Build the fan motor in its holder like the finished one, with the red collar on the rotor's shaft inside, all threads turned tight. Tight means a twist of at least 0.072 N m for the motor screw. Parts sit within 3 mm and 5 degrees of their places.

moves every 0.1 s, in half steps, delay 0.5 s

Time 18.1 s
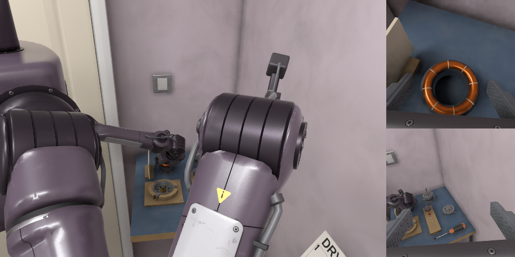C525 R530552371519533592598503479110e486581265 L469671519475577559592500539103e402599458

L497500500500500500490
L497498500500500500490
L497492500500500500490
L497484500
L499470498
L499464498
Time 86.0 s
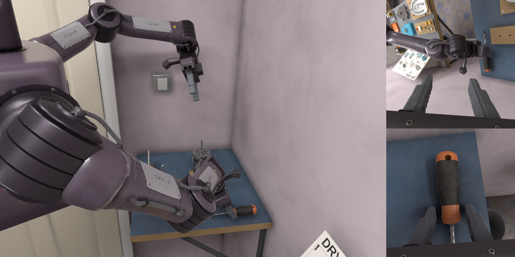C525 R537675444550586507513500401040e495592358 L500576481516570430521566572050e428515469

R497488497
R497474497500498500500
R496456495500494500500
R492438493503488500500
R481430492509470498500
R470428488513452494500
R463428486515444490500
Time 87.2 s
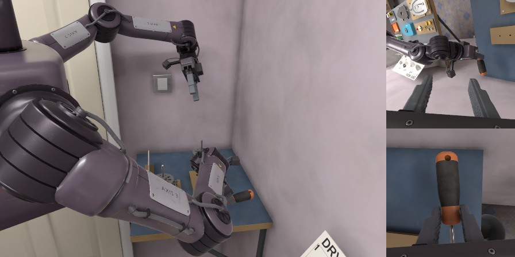C525 R533658443548584523536505407026e504594343 L500576481516570430521566572050e428515469

R459426487524450473500 L496504483
R459424487525452470500 L497508467
R457424485525456467500 L496518441
R459424487526458466500 L496526418e459524533
R462428487526462466500 L497526410e450536540
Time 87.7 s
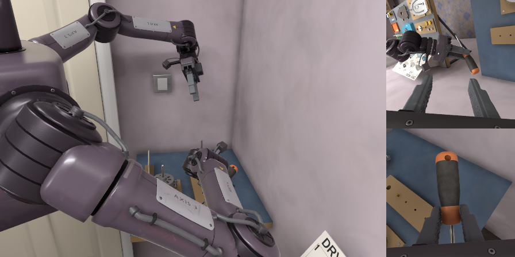C525 R522638440538570560580508440026e517583320 L500576481516570430521566572050e428515468

R464436488525468470500 L496522416
R474454490518478478500 L498516437
R485474494512488486500 L500510459
R493488498 L501506479
R499496498502498499500
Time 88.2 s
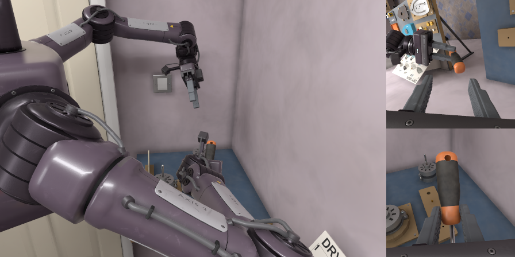C525 R511618436521544587598491481026e521572303 L500581469516570431521566572050e421518474

R499498498502500499500
L495498497
hold
hold
hold
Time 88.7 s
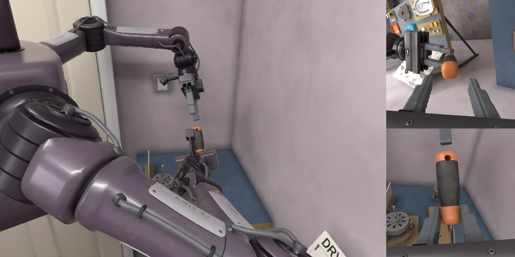C525 R505607435511528595597474496026e520569297 L500585455516570431521566572050e414525480

R498500501
hold
R497498500 L496500498
hold
hold
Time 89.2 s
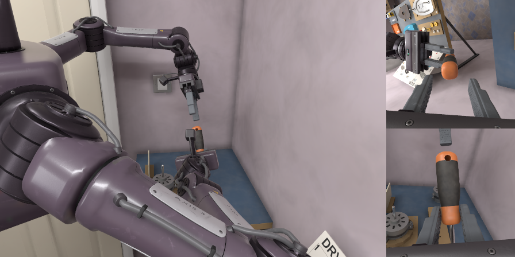C525 R505607435511527596596474496026e520570297 L500585455516570430521566572050e413525480

hold
L500506490
L501514482
L503526469502500499500
L506534459
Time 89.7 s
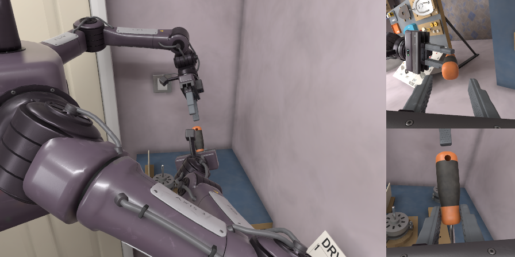C525 R505607435511527596596474496026e520570297 L500585455516570430521567572050e413525480

L505536458
L506534462
L506534462
L505534465
L505526471
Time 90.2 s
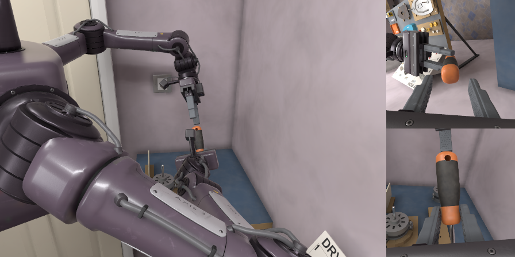C525 R505607435511527596596474496026e520570297 L501589451516570431521566572050e413528480

L502516480500498500460
L498508488499498498460
L496502495500500497460
hold
hold
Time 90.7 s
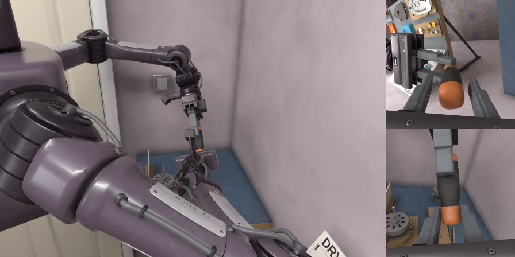C525 R505607435511527596596474496026e520570297 L503599441516570431521566572050e414535481

L499498498500500500460
L499498498500500500471
hold
R496500498500500500518
hold
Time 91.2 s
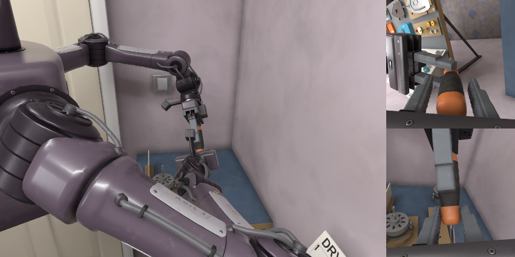C525 R505607435511527596596474496026e520570297 L503601438517570431521566572041e414538481

hold
L499496498500500500500
R499498498
hold
hold
R497496490
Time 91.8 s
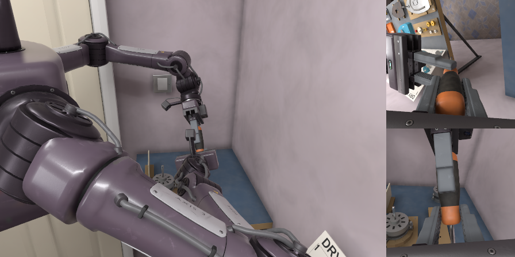C525 R505607435511527596596474496026e520570297 L503602438517570431521566572029e414538481

R495492478
R493488462
R491486451 L496500498
R491486448 L493502503504496505500
R493490457 L487506513509490511500
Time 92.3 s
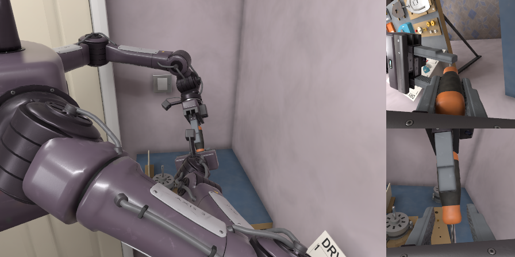C525 R505607435511527596596474496044e520570297 L503601438517570431521566572029e415537481

R497498480501500502500 L480512529516482520500
R498504501 L472518545524474527500
L465524556529468530500e497478500
L461526560531464532500e500478497
L461524560534460529500e500480497
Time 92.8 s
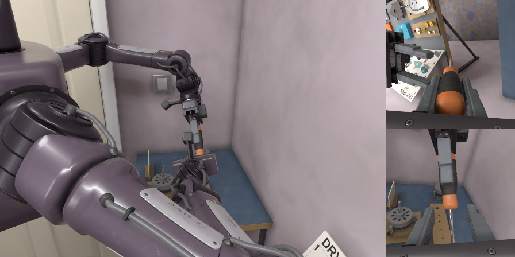C525 R503604423511527596596474496044e518565287 L503602439516572433518565574029e414537481

R497498497 L461522557536458525500e503476495
L461526557536458522500e503476495
L462532558533460519500e506484495
L465538556530464515500e506498498
L469538551526468510500e504504499
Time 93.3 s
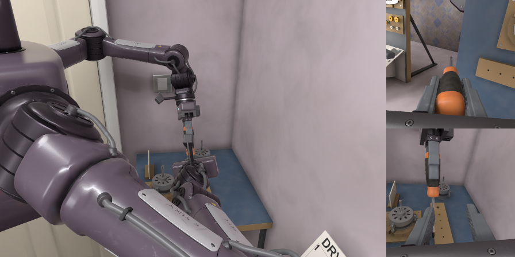C525 R504604423511527596597475496044e517565286 L495608454511590458479543588029e413533481

L473534537519476508500e501510502
L483522524512486503500e507510499
L490510510507494502500
L494500499503498500500
hold
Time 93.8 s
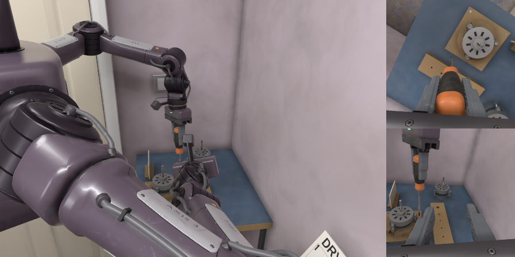C525 R504604423511527596597475496044e517565286 L485618470503600491441509580029e412528481

L499498498
hold
hold
L497498500
hold
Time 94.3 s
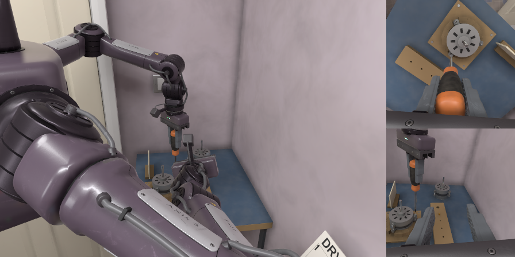C525 R503604423511527596597475496044e517565286 L482622474501600500433500574029e412529481

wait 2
L496506498
L493516495499500498500
L493518495
L496514498500508500500
L497510500500550500500
L497508500502592499500e511488494
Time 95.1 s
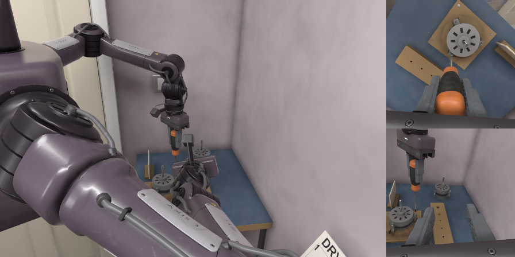C525 R504604423511527596597475496044e517565286 L482622475501600500433501574029e411529481

L497510500502612499500e514482492
L500510500500616500500e514482492
L500510500500616500500e514482492
L499510498499618498500e512488493
L499510498499618498500e506500498
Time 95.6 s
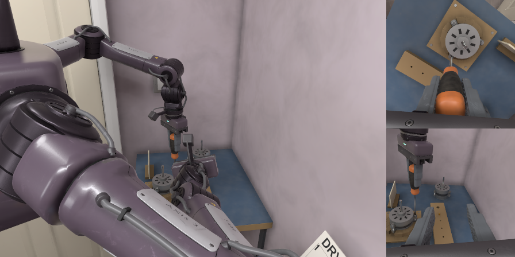C525 R503604423511527596597474496044e517565286 L481625474501600499446501584029e411531482

L499510498499616498500e501508502
L497510497499616498500e503506500
L497510497499618498500e503506500
L496506498498616501500e506500498
L497506497500616500500e509506498
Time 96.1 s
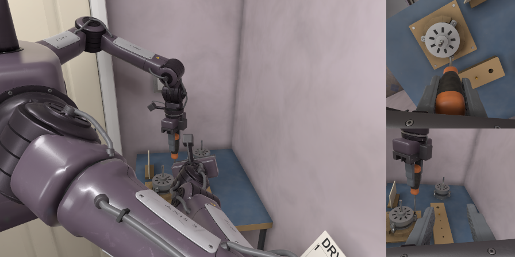C525 R503604423511527596597474496044e517565286 L481625475499600499549501587029e414525479

L497506497500616500500
L496506498500616500500e504504499
L496506498498616501500
L499506498498616501500e501508502
L497506497500616500500
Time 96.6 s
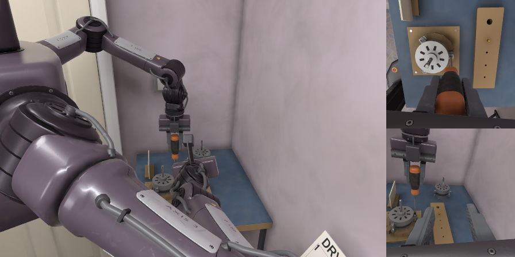C525 R504604423511527596597475496044e517565286 L482626475499600500600501494029e415524479

L496506498499616498500e501508502
L496506498497616500500e500510503
L497506497498616501500e500510503
L497506497500616500500
L497506497499616498500e500502500
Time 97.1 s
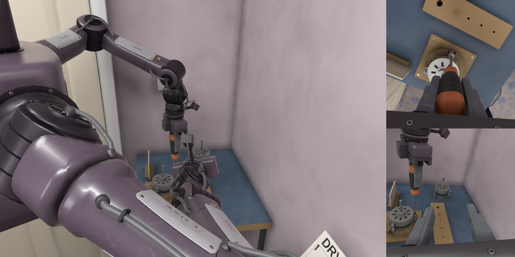C525 R503604422511527596597475496044e517565286 L482626475499600502539502408029e416524479

L497506497499616498500
L497506497500610500500
L497506497498568501500
hold
L497506497497504500500
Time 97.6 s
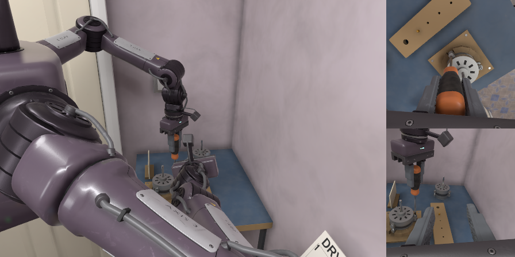C525 R503604423511527596597474496044e517565286 L482626475500600502435502424029e415524479

hold
hold
L497496500499480498500
L497488500499456498500
L498486501499424498500
